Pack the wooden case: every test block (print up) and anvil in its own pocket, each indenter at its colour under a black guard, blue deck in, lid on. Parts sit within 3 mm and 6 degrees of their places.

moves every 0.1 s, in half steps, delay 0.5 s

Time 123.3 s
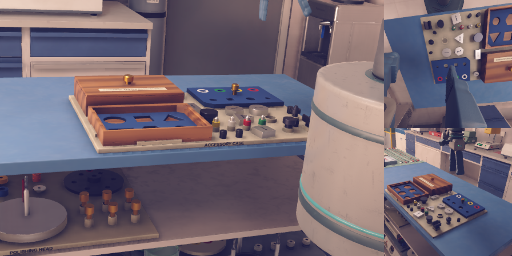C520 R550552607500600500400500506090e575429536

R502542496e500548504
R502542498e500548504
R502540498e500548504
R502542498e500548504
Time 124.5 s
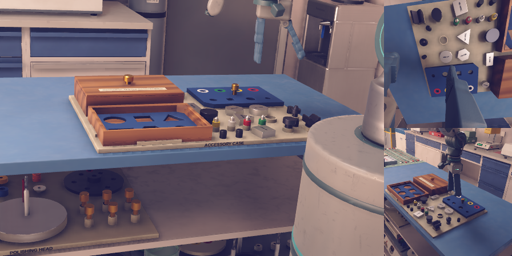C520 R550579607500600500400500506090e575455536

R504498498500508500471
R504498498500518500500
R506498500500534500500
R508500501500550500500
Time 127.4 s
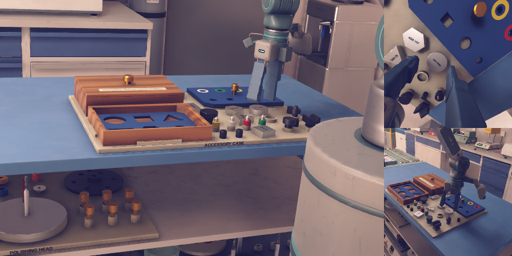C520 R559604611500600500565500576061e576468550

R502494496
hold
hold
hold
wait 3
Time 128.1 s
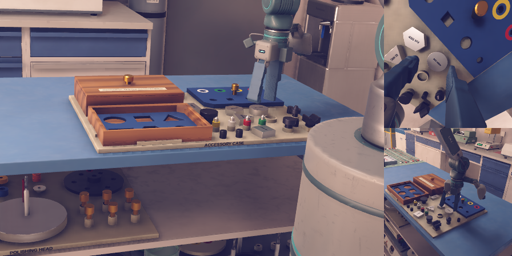C520 R559603611500600500565500576061e576468549

R505502496
R506508492501500502500
R506518492
R503524495
R502528499
R502526499
R502524499
R503518497
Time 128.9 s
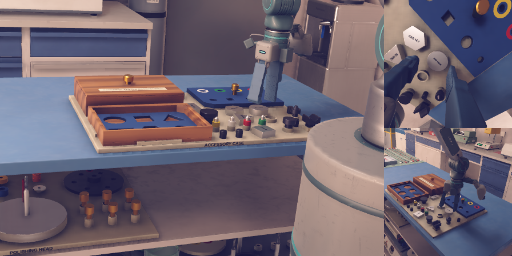C520 R559604610500600500565500576061e576468549

R502510499
hold
hold
R500500497
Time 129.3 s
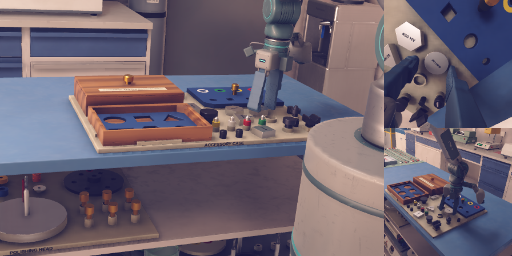C520 R559610610500600500565500576061e575471552

R498494494
R498492494
hold
hold
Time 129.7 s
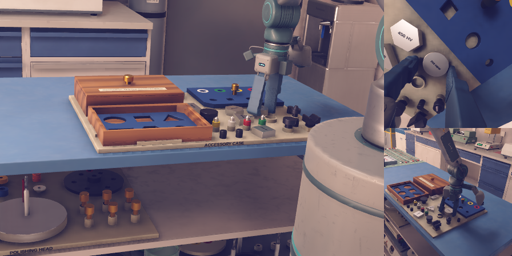C520 R559611610500600500565500576061e575472553

hold
R502498499500500500478
hold
hold
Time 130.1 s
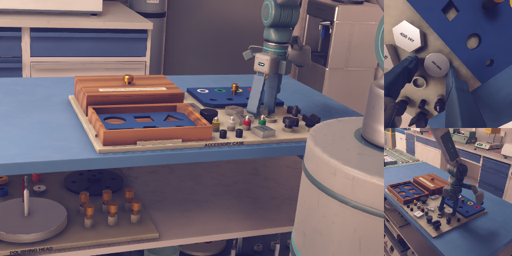C520 R559611609500600500565500576061e575471553

hold
R503496497
R503490497
R500480497
R492464494
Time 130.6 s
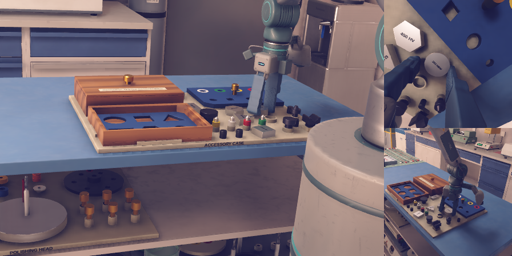C520 R559611609500600500565500576050e575471552

R478452487500498500500
R458448478500494500500
R437454469500492500500
R417466459500490500500
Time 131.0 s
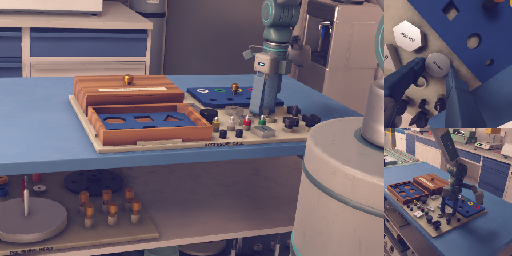C520 R559611609500600500565500576049e575471552

R407474454498490501500
R402480451500490503500
R404486451500490503500
R404492451500488503500
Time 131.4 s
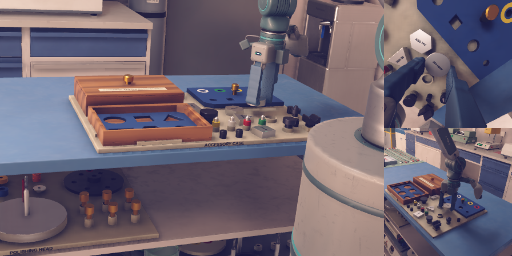C520 R555603607500600500563500577049e573466547

R403496450498488501500
R401496450498490501500
R403496450501490502500
R403496451501488502500
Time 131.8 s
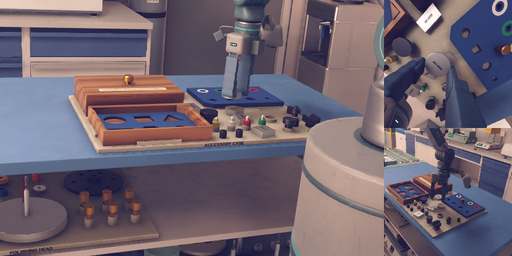C520 R536598599500600501558499581049e565463540

R403496452499488503500
R403496453498490501500
R403496452499490503500
R403496450499488503500
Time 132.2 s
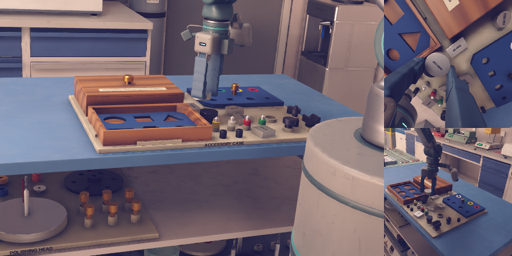C520 R516597589501600500552499586049e554464535

R406496452499488503500
R414500455500490500500
R425506462501492502500
R446516472499494503500
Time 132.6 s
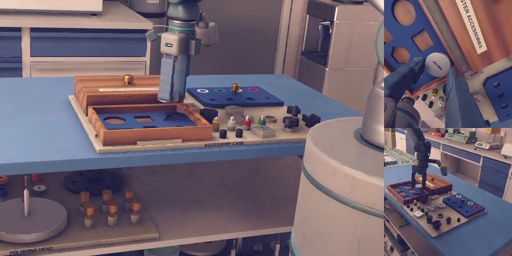C520 R497597580501600501545499589049e544467530

R467522483499496503500
R486524490
R498520494
R501516497
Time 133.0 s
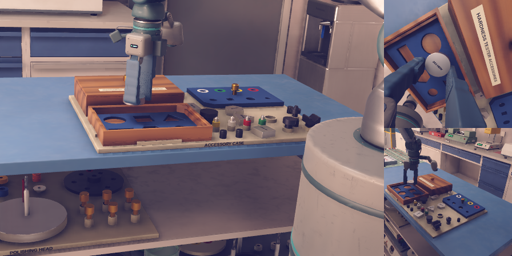C520 R477598571501600501538499593049e534472525

R504512499
R502506499
hold
R501496497
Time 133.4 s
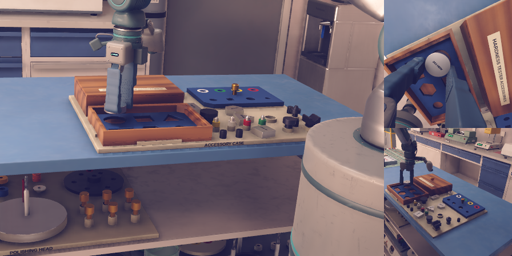C520 R469603567500600500535500594049e529477524

hold
hold
hold
hold
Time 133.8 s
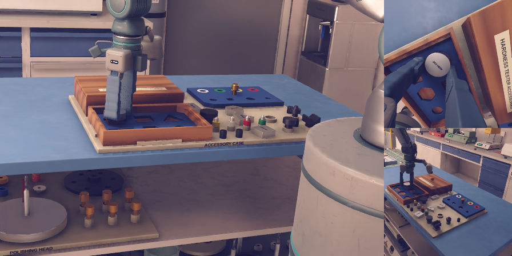C520 R469606567500600500535500594049e528478525

hold
R503496501
R505498502
R505504502
R504508499
hold
R501494497
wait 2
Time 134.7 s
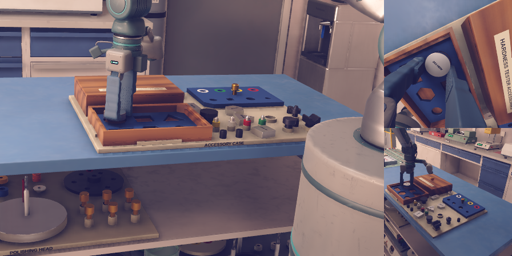C520 R469606567500600500535500594049e528479525

hold
R502498499500500500510
R502498499500500500508
R501496497
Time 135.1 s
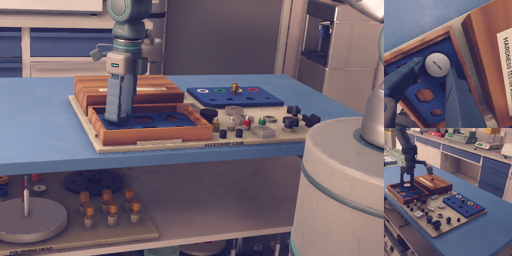C520 R469608567500600500535500594049e527479526

hold
R501494497
R503484501
R505468502
R513454506500492500500
